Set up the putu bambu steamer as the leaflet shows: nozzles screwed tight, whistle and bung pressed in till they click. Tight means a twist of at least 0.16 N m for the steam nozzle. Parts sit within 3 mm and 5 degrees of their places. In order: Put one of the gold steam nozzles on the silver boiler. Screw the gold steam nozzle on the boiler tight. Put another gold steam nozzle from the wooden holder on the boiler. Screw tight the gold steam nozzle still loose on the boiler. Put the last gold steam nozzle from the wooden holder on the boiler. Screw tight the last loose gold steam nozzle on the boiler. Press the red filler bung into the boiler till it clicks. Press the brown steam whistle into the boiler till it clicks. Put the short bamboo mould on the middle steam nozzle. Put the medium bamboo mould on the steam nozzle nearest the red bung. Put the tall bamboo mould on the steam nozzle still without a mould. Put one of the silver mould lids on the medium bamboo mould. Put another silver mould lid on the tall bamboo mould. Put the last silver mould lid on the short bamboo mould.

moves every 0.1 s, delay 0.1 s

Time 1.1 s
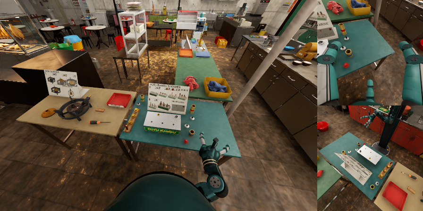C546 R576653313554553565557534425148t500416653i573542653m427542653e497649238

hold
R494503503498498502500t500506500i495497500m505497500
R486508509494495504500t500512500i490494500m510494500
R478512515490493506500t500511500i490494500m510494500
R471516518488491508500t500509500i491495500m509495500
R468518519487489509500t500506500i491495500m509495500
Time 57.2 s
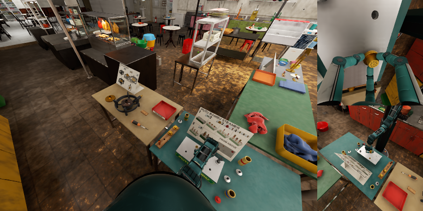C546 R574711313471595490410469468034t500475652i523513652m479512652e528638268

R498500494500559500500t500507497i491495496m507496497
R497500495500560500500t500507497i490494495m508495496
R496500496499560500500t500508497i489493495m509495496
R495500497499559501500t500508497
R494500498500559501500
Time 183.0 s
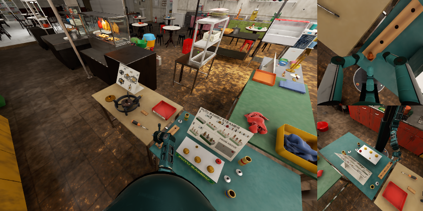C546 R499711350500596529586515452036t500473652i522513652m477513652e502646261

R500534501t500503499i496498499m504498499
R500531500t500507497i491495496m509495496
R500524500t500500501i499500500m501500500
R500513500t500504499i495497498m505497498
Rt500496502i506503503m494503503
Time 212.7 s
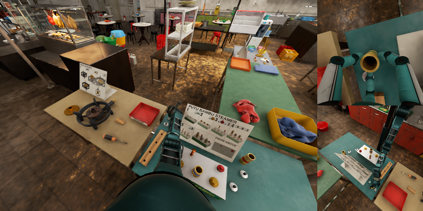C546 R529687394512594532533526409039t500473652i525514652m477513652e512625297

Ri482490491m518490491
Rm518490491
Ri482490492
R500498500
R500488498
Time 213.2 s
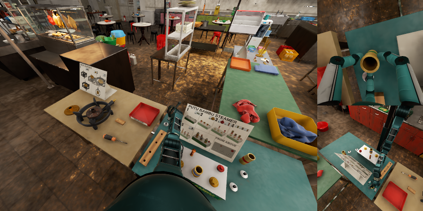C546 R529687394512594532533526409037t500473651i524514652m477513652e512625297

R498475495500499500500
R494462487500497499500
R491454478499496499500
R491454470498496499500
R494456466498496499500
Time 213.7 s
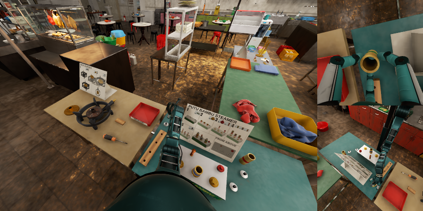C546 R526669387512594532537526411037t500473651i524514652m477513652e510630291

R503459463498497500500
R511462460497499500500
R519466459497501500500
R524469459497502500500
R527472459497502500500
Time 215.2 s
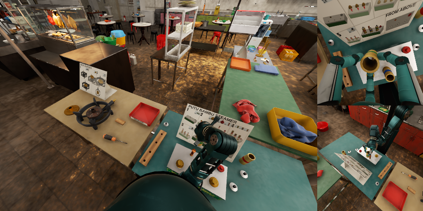C546 R558638314516596524523520405037t500473651i524514652m477513652e525641262

R518513447500509501500
R518514448500510500500
R518515448500511500500
R518515449500512500500
R517516451500512500500
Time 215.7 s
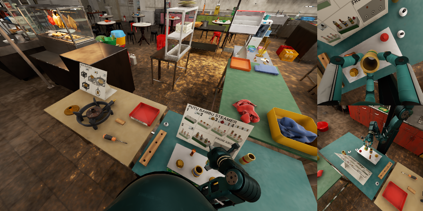C546 R568646286519596523505522403037t500473651i524514652m477513652e519646246

R514516461500510500500
R510514474500507500500
R505509487
hold
hold
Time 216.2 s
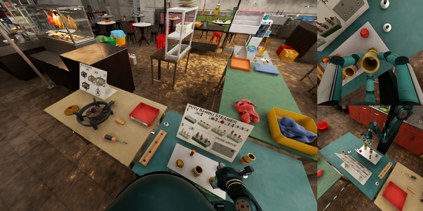C546 R573652271522595521492523403037t500473651i524514652m477513652e513648240

Ri481491491m519491491
Ri481491491m519491491
Ri481491491m519491491
Ri481491491m519491491
Ri481491491m519491491
Ri481491492m519491491
R500505501500500501500i481491492m519491491
R501509501499500502500i481491492m519491491
R501511501i481491491m519491491
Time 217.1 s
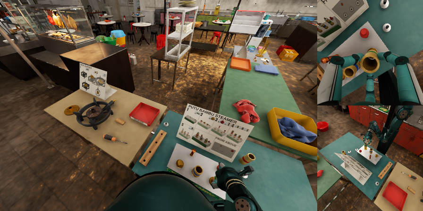C546 R573653271521595521492523403037t500473651i524514652m477513652e512648240

R500510500i481491491m519491491
R499508500i481491491m519491491
R500507500t500512496i481491492m519491491
R500508500i481491492m519491491
R500509500i481491491m519491491
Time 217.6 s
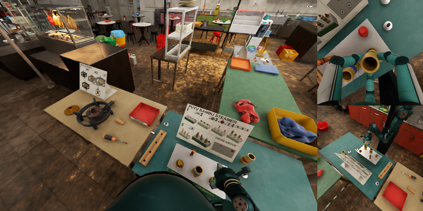C546 R573658271520596520492522403037t500473651i524514652m477513652e510648240

R500508500i481491491m519491491
R500506500i481491491m519491491
Ri481491492m519491491
R500501500i481491492m519491491
Ri481491492m519491491
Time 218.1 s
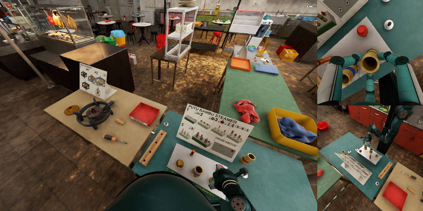C546 R573661271520596520492522403037t500473652i524514652m477513652e507649239

Ri481491491m519491491
Rt500509497i486493494m515493494
R500500500t500503499i495498498m505498498
Rt500499500i501500500m499500500
Rt500499500m499501500
Rt500498500i501501500m499501500
Rt500498500i502501500m498501500
Rt500494500i505503500m494503500
Rt500494500i506503500m493504500
Rt500495500i504502500
hold
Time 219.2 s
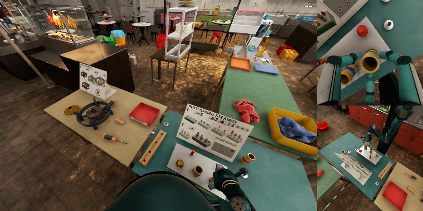C546 R573661271520596520492522403051t500466652i530517652m471517652e507649239

Rt500498500
R500499500
hold
R500499500
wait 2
R500488500t500498500i503501500m498501500
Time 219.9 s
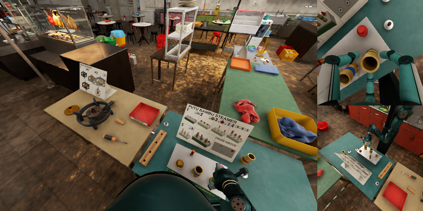C546 R573661271520596520492522403057t500463652i531518652m468518652e507649239

R501474500
R508462504500501500500
R518459508500502500500
R532472515499504499500
R544489521498505499500
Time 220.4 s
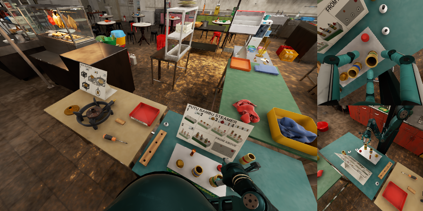C546 R579645274521596519490522403061t500461652i534520652m466519652e521646241

R550503524498505498500
R550510524499505498500
R549515523499506497500
R549517523499506497500
R549519523499506496500
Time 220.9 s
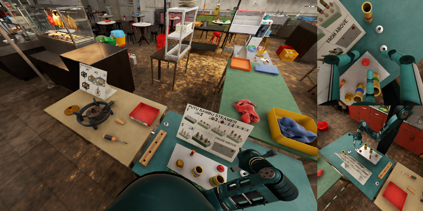C546 R605649286525596514481519404061t500461652i534520652m466520652e537639248

R549519523498506496500
R549520522498505496500
R549520522499505496500
R548521522500506496500
R545521520499505497500
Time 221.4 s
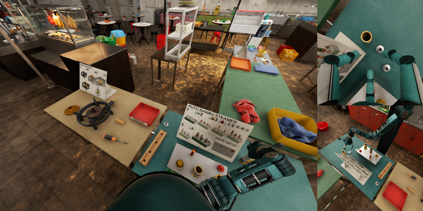C546 R631658298530595508472517406061t500461652i534520652m466520652e549630256

R536520516499504497500
R524517511500503497500
R511511505
R503504500
hold
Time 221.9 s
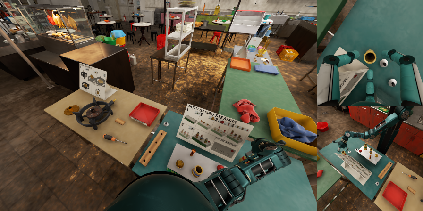C546 R645666304533594505467517407061t500461652i534520652m466520652e558619262

hold
hold
hold
hold
R500500500
R500501500t500502500i498499500m502499500
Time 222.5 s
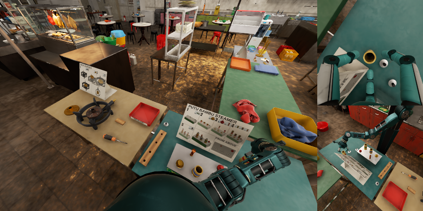C546 R645666304534594506467517407061t500461652i534520652m466520652e558620261

R500507501t500501500
R500515501t500506499i492495498m509495498
R500524501t500499500i500500501m501500500
R500529500t500506499i493496498m507496498
R500526500t500499501i502501501m498501501
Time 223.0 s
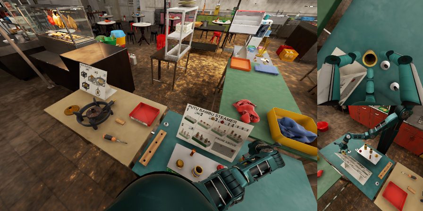C546 R645674304534594506467517407053t500464652i530517652m471517652e558620262

R500519500t500500501m498501501
R500510500
hold
hold
hold
hold
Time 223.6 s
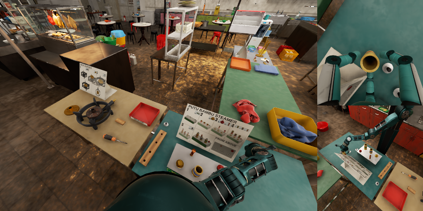C546 R645681304534594506467517407055t500464653i531518652m469518652e559619262

Rt500505500i496497500m504498500
Ri491495500
Rt500505500m504497500
Rt500505500i496498500m504497500
Rt500505500i498499500m504498500
Rt500502499i497498499m503498499
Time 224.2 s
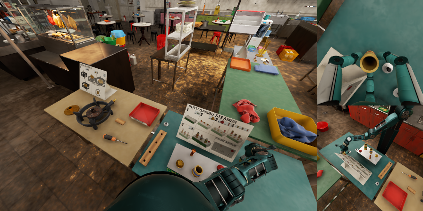C546 R645681304534594506467517407042t500470653i524514652m474515653e559619262

Rt500507497i489493496m510495496
Rt500513494i482489491m516491492
Rt500515494i480489490m518490491
hold
hold
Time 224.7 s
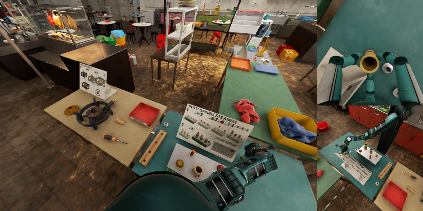C546 R645681304534594506467517407037t500472652i522513652m476514651e559619262

R500498500m517491493
R500493500e500494500
R500487500e500486500
R500481500e500480500
R499476499e499480500
R499472499e499480500
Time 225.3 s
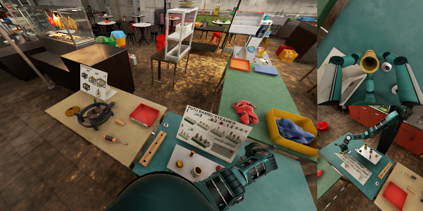C546 R645681304534594506467517407037t500472652i522513652m476514652e559619262

R500474500e499479500
R500478500e500479500
R500481500e500479500
R500480500e500479500
R499479500e500479500
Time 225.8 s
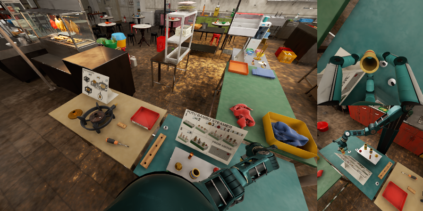C546 R645679304534594506467517407037t500472652i522513652m476514652e559619262

R499478500e500478500
R499478500e500478500
R500477500e500478500
R500478500e500478500
R500479500e500478500
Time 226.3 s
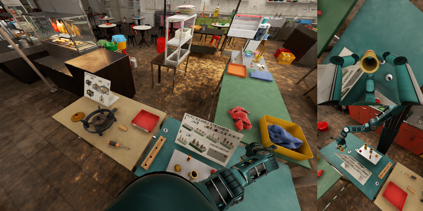C546 R645679304534594506467517407037t500472652i522513652m476514652e558619262

R500482500e501478501
R500487500e501480501
hold
hold
hold
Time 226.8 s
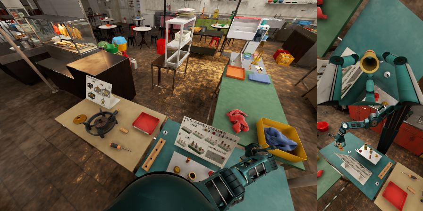C546 R645681304534594506467517407037t500472652i522513652m476514652e559619262

hold
hold
R488498500500497500500
R475498499499494501500
R460497497499491501500
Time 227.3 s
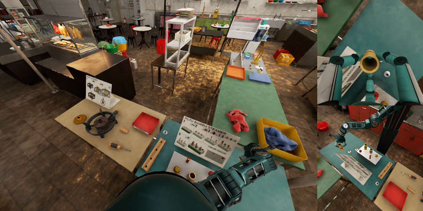C546 R642681304533594506470517406037t500472652i522513652m476514652e557621261

R451495495499489501500
R446495494500487501500
R445495495500487501500
R446496495499486501500i482488491m517492493
R446496495499485502500i482488491m517492493
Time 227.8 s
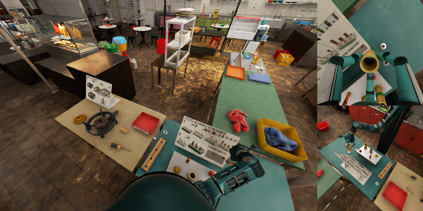C546 R615678302531594512490516402037t500472652i522513652m476514652e538638254

R446495495500485502500i482488491m517492493
R445495495500485502500i482488491m517492493
R445496495500484501500i482488491m517492493
R445496495500483501500i482488491m517492493
R446496495500482501500i482488491m517492493
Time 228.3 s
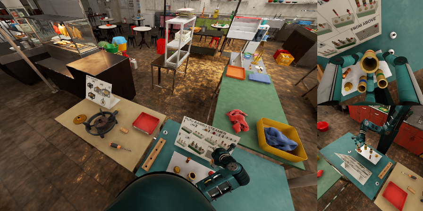C546 R586676299525595520518516403037t500472652i522513652m476514652e519646248

R447495495500482501500i482488491m517492493
R448495496500481501500i482488491m517492493
R449496496500481501500i482488491m517492493
R451498496500481501500i482488491m517492493
R453500496500481501500i482488491m517492493
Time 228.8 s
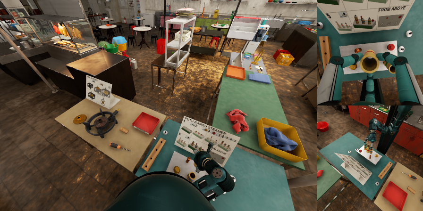C546 R558673297517595527549516414037t500472652i522513652m476514652e504649241

R456502496500480501500i482488491m517492493
R458505496500480501500i482488491m517492493
R461511497500481501500i482488491m517492493
R465517497500483501500i482488491m517492493
R476522498500487501500i482488491m517492493
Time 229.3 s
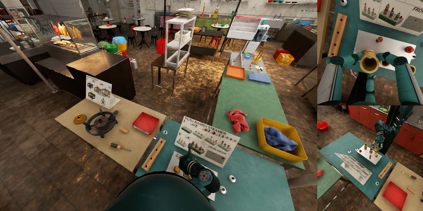C546 R535677295507595531576516437037t500472652i522513652m476514652e492649236

R487522498500493501500i482488491m517492493
R495514499501497500500i482488491m517492493
Ri482488491m517492492
Ri482487491m517492492
Ri482487491m517492493
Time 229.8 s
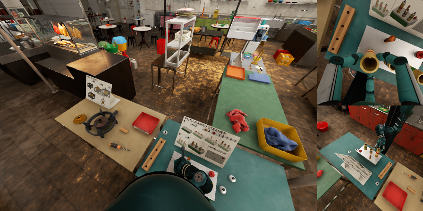C546 R530684294503594533582516444037t500472652i522513652m476514652e487648233

Ri482487491m517492493
Ri483487491m517492493
Ri483487491m517492493
Ri483487491m517492492
R500501501499500501500i483487491m517492492
R500505501497500501500i483487491m517492492
R501509501496500501500i483487491m517492493
R501510500i483487491m517492493
R500509500i483487491m517492493
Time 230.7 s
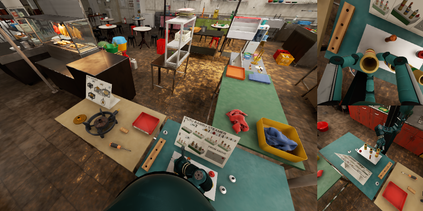C546 R530686294502596529581515444037t500472652i522513652m476514652e489649233

R499508499i483487491m517492493
R499507500i483487491m517492493
R500508500i483487491m517492493
R500509500i483487491m517492493
R500508500i483487491m517493493
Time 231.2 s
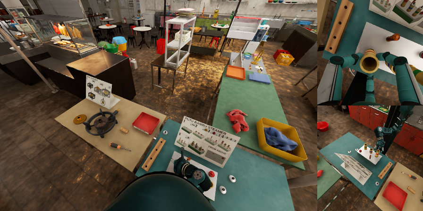C546 R530690295502596529581515444037t500472652i522513652m476514652e488649233

R500506500i483487491m517493493
Ri483487491m517493493
Ri482487491m517493493
Ri482487491m517493493
Rt501514495i482487491m517493493
Rt500511496i487490493m513494494
Rt500504499i495496498m505498498
Rt500499500i501500500m499500500
